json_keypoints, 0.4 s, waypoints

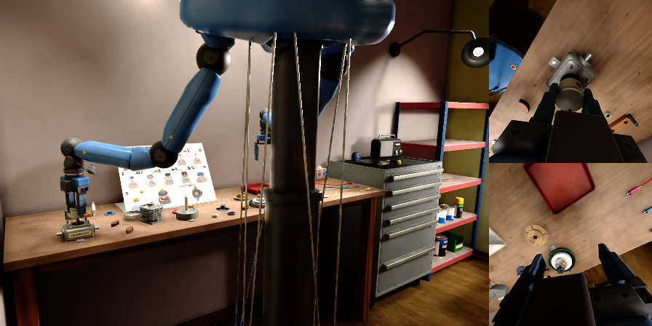R 636 -142 215, 0 0 -100, 0 -100 0, 94. L 208 691 102, 1 0 -100, 66 75 0, 44. Base. Camera -1098 384 464, 96 -23 -15, -23 -97 1
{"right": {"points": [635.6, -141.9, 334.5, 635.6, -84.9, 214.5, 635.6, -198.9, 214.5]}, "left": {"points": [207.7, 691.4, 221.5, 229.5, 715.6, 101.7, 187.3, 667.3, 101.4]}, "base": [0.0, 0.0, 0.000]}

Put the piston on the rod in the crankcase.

{"right": {"points": [635.5, -141.8, 334.6, 635.5, -84.8, 214.6, 635.5, -198.8, 214.6]}, "left": {"points": [208.8, 691.1, 212.3, 226.4, 712.0, 92.4, 191.0, 671.0, 92.2]}, "base": [0.0, 0.1, 0.000]}
